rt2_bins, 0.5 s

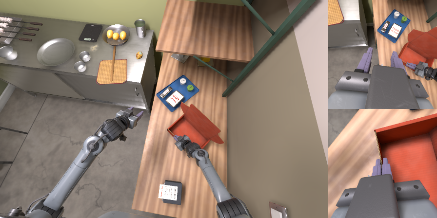R 397 -52 66, 40 47 -79, 75 -66 0, 6. L 444 194 381, 68 -18 -71, -26 -97 0, 50. Base. Camera 215 9 1078, 36 6 -93, 16 -99 0

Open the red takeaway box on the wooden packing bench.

0 162 108 128 127 128 58 255 128 128 128 128 128 128 119 128 128 128
